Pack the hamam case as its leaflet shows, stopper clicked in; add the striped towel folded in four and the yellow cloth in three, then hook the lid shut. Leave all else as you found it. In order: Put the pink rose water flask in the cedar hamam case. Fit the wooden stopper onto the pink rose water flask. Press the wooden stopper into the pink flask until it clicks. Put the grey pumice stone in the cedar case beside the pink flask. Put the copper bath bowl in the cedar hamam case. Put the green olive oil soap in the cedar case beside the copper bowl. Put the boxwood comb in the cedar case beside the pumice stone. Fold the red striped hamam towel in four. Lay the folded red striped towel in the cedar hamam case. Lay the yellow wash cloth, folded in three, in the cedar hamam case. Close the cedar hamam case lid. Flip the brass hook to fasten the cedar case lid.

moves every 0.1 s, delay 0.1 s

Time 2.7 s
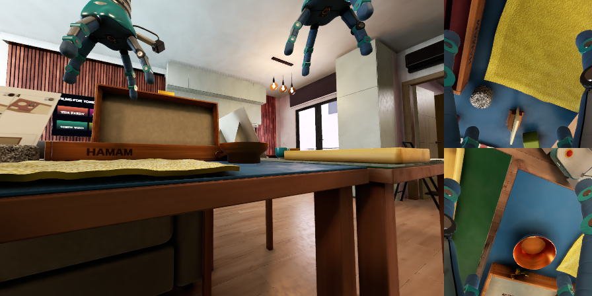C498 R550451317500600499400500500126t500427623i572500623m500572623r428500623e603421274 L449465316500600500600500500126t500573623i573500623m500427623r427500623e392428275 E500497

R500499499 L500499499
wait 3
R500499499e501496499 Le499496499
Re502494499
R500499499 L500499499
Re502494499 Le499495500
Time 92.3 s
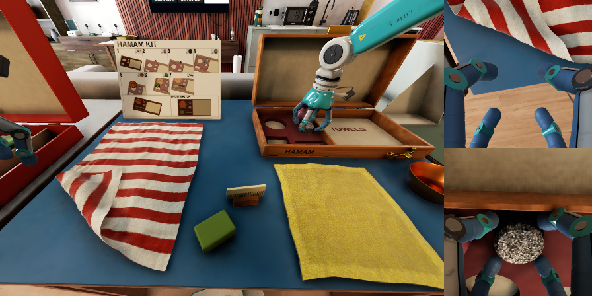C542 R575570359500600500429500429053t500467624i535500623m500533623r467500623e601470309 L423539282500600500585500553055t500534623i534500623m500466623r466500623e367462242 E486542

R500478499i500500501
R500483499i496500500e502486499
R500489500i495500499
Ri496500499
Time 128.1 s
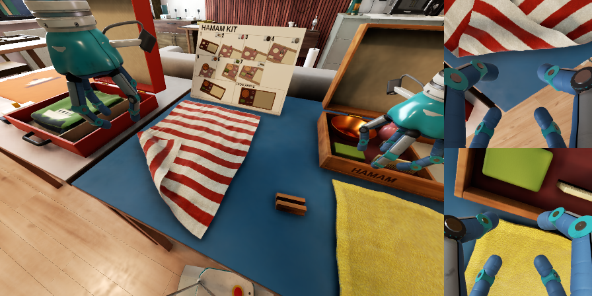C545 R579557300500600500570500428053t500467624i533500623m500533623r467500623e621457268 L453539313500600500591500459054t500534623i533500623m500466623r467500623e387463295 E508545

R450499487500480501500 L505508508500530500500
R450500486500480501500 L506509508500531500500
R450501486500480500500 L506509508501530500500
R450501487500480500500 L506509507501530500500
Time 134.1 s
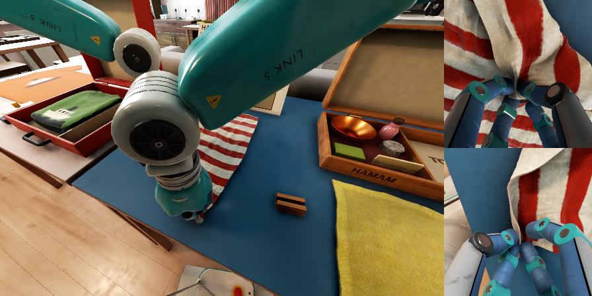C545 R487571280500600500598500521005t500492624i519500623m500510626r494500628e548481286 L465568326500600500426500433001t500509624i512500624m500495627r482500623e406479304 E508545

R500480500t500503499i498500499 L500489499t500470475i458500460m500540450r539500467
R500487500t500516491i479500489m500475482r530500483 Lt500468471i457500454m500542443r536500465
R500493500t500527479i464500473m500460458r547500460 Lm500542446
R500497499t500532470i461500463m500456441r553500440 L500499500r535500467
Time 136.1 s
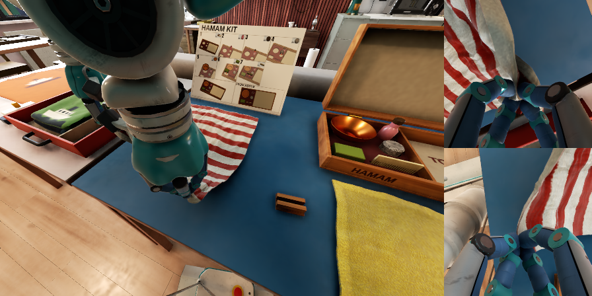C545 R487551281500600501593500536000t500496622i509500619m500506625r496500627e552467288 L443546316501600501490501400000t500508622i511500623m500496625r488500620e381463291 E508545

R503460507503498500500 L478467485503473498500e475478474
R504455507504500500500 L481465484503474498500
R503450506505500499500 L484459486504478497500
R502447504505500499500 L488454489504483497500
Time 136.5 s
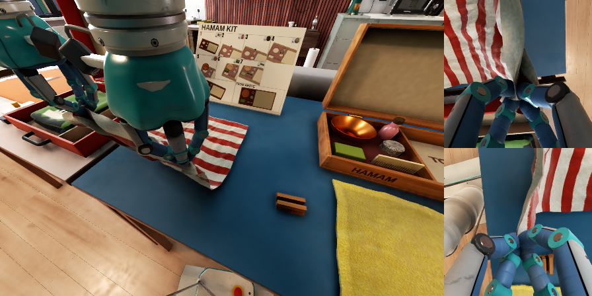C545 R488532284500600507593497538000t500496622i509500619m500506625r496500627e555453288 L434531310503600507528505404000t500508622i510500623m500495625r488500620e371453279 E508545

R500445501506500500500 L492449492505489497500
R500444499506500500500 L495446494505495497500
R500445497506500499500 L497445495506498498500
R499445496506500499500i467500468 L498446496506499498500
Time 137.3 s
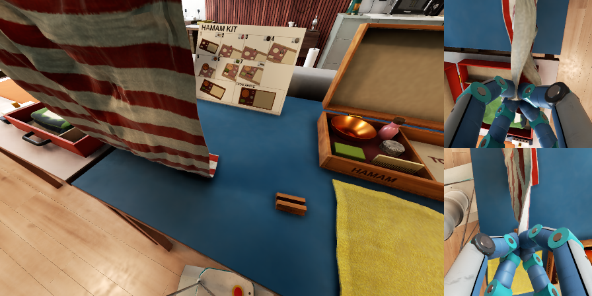C545 R488484283501597525592489537000t500496622i509500619m500506624r496500627e558424278 L431485306510597524539518410000t500508622i510500623m500495625r489500620e363438258 E508545

R499448496506500499500 L499447497506500498500e501488490
R499454497506500499500 L499454498505500498500
R499465498504500500500 L499466498504500499500
R499478498503500500500 L499479499502500499500
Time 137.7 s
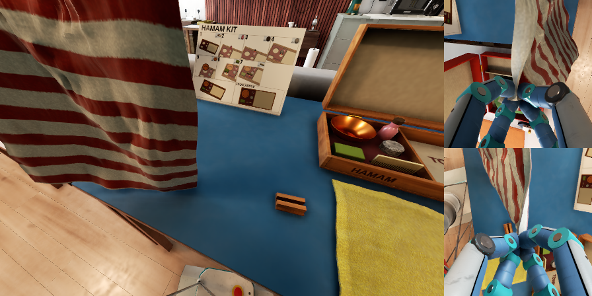C545 R487465282501594533592486536000t500496622i509500619m500506624r496500627e558415272 L431466306513594531539524411000t500507622i510500622m500495625r489500620e363435255 E508545

R500490500 L500489500
hold
R500499500
hold
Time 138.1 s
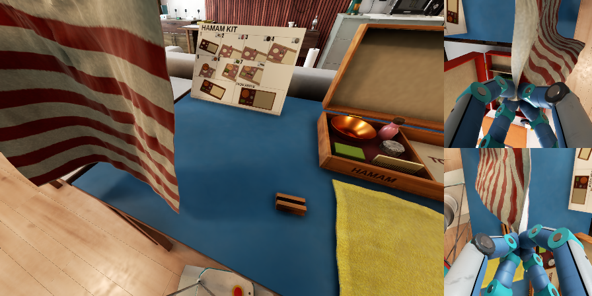C545 R487463282502594534592486536000t500496622i509500619m500506624r496500627e558414271 L431463306514594531539524411000t500507622i510500622m500495625r489500620e364434255 E508545

hold
hold
hold
hold
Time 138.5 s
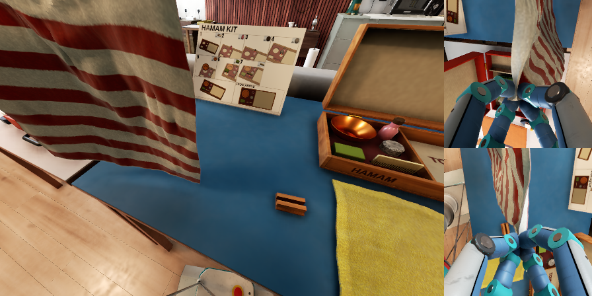C545 R487463282502594534592486536000t500496622i509500619m500506624r496500627e558414271 L431463306514594531539524411000t500507622i510500622m500495625r489500620e364434255 E508545

hold
hold
hold
hold
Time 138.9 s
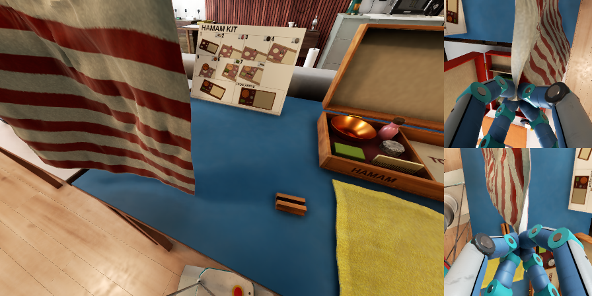C545 R487463282502594534592486536000t500496622i509500619m500506624r496500627e558414271 L431463306514594531539524411000t500508622i510500622m500495625r489500620e364434255 E508545

hold
hold
hold
hold
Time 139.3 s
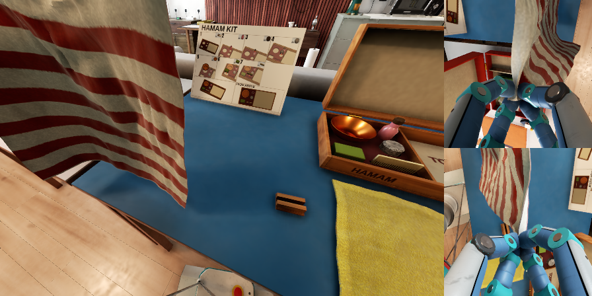C545 R487463282502594534592486536000t500496622i509500619m500506624r496500627e558414271 L431463306514594531539524411000t500508622i510500622m500495625r489500620e364434255 E508545

hold
hold
hold
hold
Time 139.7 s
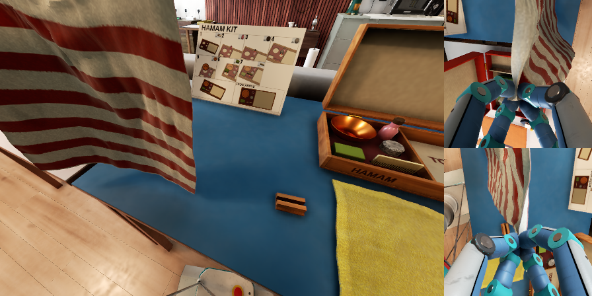C545 R487463282502594534592486536000t500496622i509500619m500506624r496500627e558414271 L431463306514594531539524411000t500508622i510500622m500495625r489500620e364434255 E508545

hold
hold
hold
hold
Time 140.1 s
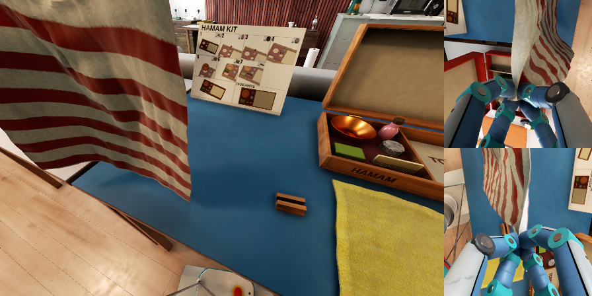C545 R487463282502594534592486536000t500496622i509500619m500506624r496500627e558414271 L431463306514594531539524411000t500508622i510500622m500495625r489500620e364434255 E508545

hold
hold
hold
hold
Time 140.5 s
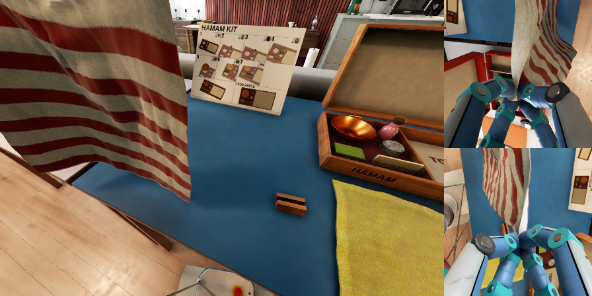C545 R487463282502594534592486536000t500496622i509500619m500506624r496500627e558414271 L431463306514594531539524411000t500508622i510500622m500495625r489500620e364434255 E508545

hold
hold
hold
hold
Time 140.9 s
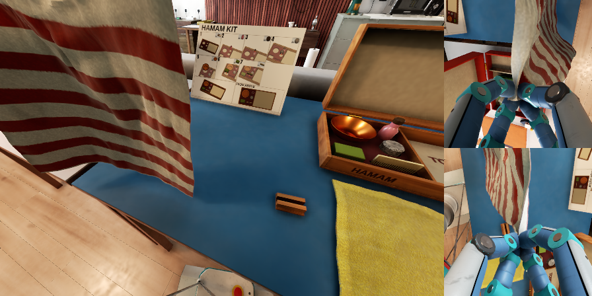C545 R487463282502594534592486536000t500496622i509500619m500506624r496500627e558414271 L431463306514594531539524411000t500508622i510500622m500495625r489500620e364434255 E508545

hold
hold
hold
hold
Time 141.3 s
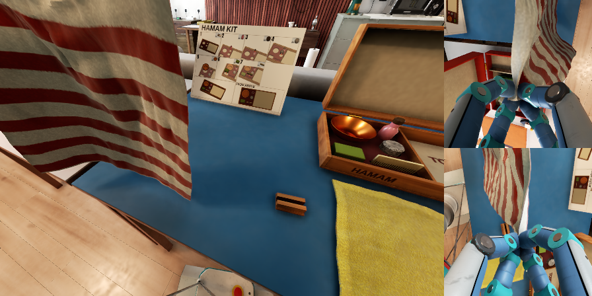C545 R487463282502594534592486536000t500496622i509500619m500506624r496500627e558414271 L431463306514594531539524411000t500508622i510500622m500495625r489500620e364434255 E508545

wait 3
R501498500 L500501500
R501498501 L501504502
R501498503 L501506503
R502498504 L502507503
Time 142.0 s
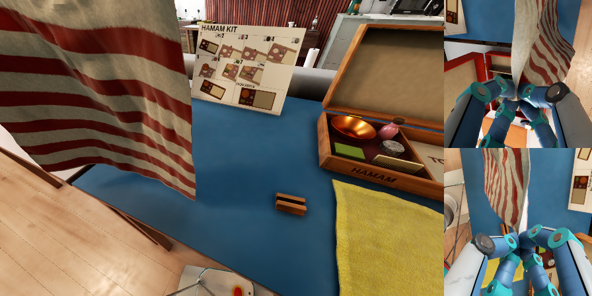C545 R487463283501594534592486536000t500496622i509500619m500506624r496500627e559414271 L431465306514594531539524411000t500508622i510500622m500495625r489500620e364435256 E508545

R503499504 L502509504
R503502504 L502513505
R502512505e502503502 L502519505
R503521506 L503526507
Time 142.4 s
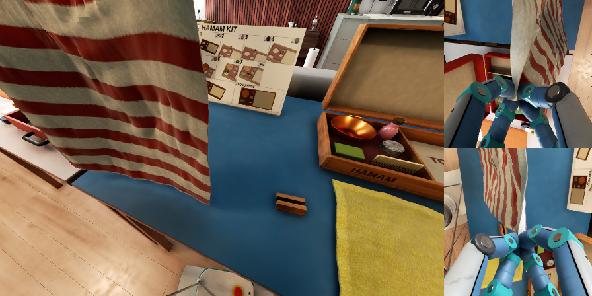C545 R488465285501594534592486536000t500496622i509500619m500506624r496500627e560415272 L432471309514594531539524411000t500508622i510500622m500495625r489500620e364436257 E508545

R506528512502500500500 L505531513502500500500
R509534520503500500500 L509534520503500499500
R512536527504500500500 L512535527504500498500
R514535532504500500500 L513535532505500498500e510508525
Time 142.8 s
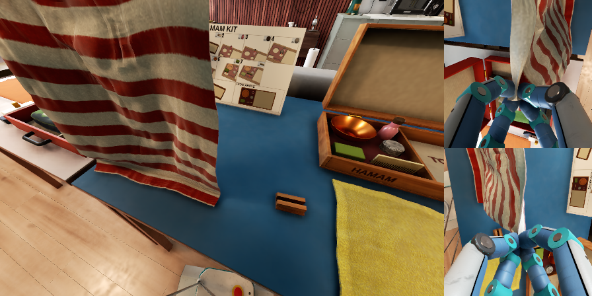C545 R492479294502593538592484535000t500496622i509500619m500506624r496500627e563421277 L436486317515593534539526412000t500508622i510500622m500495625r489500620e365439264 E508545

R515535534505500499500 L514535533504500499500e512509528
R516535534504500499500 L515534533504500499500e514512530
R515535533503500500500 L514535534503500499500
R515534533503500500500 L514535534503500499500
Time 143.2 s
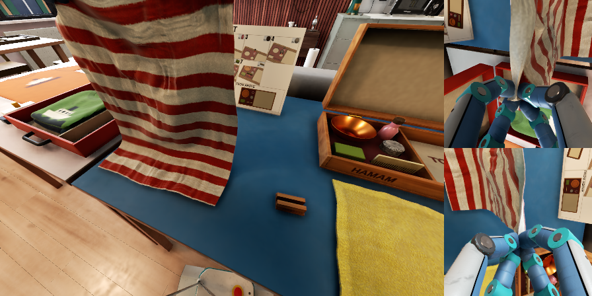C545 R498495309502591542592482534000t500496622i509500619m500506624r496500627e568431282 L443502333517591539540530413000t500507622i510500622m500495625r489500620e371445277 E508545

R515535534503500500500 L514536534503500499500
R515535534 L514536533
R514536533502500500500 L513536533502500499500
R513537530 L512537530
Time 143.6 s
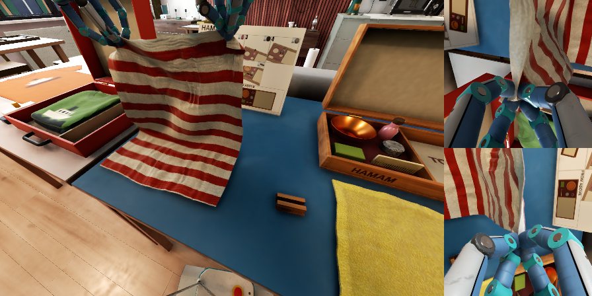C545 R505512324502589545592481533000t500496622i509500619m500506624r496500627e571442286 L449518348518589541540532414000t500507622i510500622m500495625r489500620e379454288 E508545

R508541518500500500500 L507541518500500501500e518521518
R502545504497500500500 L502544504498499502500e511520511
R496546489495500500500 L495544489495499502500e505520506
R491544479493500500500 L491543479493500503500e499518500
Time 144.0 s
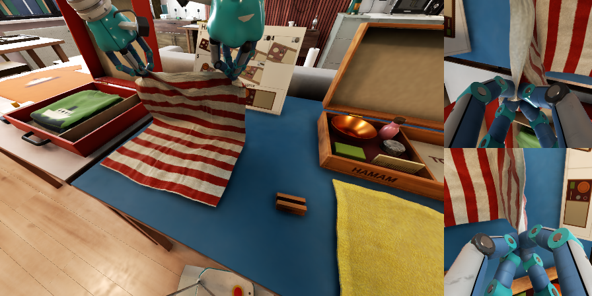C545 R506531327502591541592482534000t500496622i509500619m500506624r496500627e570455289 L450538351516591538540529413000t500507622i510500622m500495625r489500620e385463294 E508545

R488541473492500501500 L489539474493500503500e497515498
R488541470490500501500 L488538470491500504500
R487538468488500500500 L487533468489500505500
R486535466486500500500 L486530467487500505500
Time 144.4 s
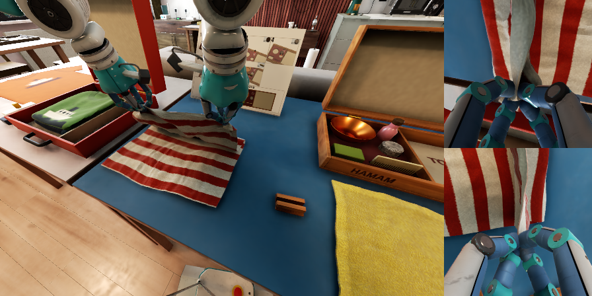C545 R501550315502596527592488536000t500496622i509500619m500506624r496500627e564467289 L445556339510596525539519410000t500508622i510500622m500495625r489500620e384471293 E508545

R486531467486500501500 L486525468488500505500
R488527471488500501500 L488522471489500505500
R492519479491500501500 L492516479492500504500
R495511487494500500500 L494509487495500502500
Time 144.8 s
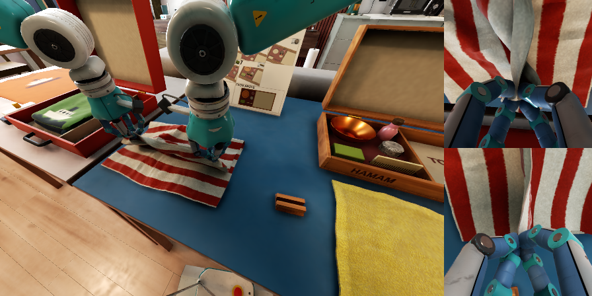C545 R496563303501600509592496538000t500496622i509500619m500506624r496500627e560478288 L440566327504600509538507408000t500508622i510500623m500495625r489500619e384474293 E508545

R497505493 L497504493497500501500
L499500498
hold
hold
hold
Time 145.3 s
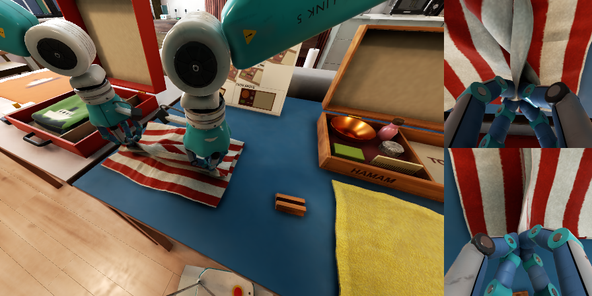C545 R495564301501600507593497538000t500496622i509500619m500506624r496500627e559479288 L439567325503600506537505407000t500508622i510500623m500495625r489500619e384475293 E508545

R498502495499500501500 L498500496
R496507490498500501500 L496503492498500501500
R493513483497500500500 L493508486497499501500
R491516479497500500500 L492510482497500502500
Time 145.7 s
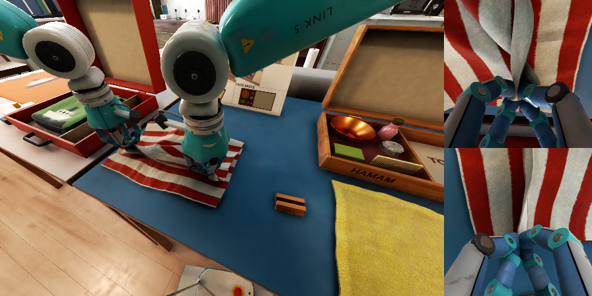C545 R493568297500600504593498538000t500496622i509500619m500506624r496500627e557482287 L438569322502600504538503407000t500508622i510500623m500495625r489500619e383476292 E508545

R490518478497500500500 L491511481497500502500
R491517481497500500500 L492511484497500501500
R494514486 L494511488
R497510492499500500500 L497509492499500500500
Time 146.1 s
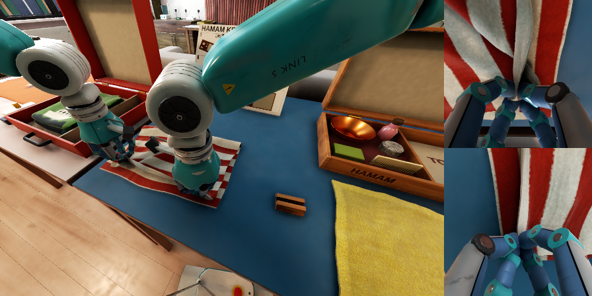C545 R490576290500600501593499538000t500496622i509500619m500506624r496500627e553488285 L435575315500600500537500407000t500508622i510500623m500495625r489500619e381478290 E508545

R499505496 L499504496
hold
hold
R501499498t500529473i468500469m500458451r550500445 L497499496t500470473i459500457m500541449r534500468
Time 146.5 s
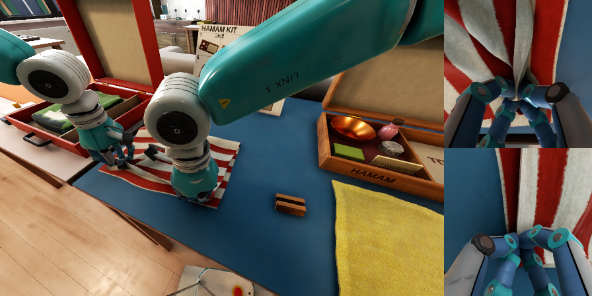C545 R489577289500600500593499538000t500496622i509500619m500506624r496500627e553489284 L434576314501600500538500407000t500508622i510500623m500495625r489500619e381479290 E508545

R501499496t500518483i477500481m500469468r540500463 L495499493t500480484i468500473m500531467r525500481
R501500495t500494497i501500498m500495490r519500483 L494499491t500504497i496500494m500506489r502500498
R502500496t500477501i521500504m500522499r492500495 L494499491t500522501i519500500m500476498r482500503
R502499496t500474503i525500506m500527500r468500498 L494498492t500525502i523500501m500471499r478500504
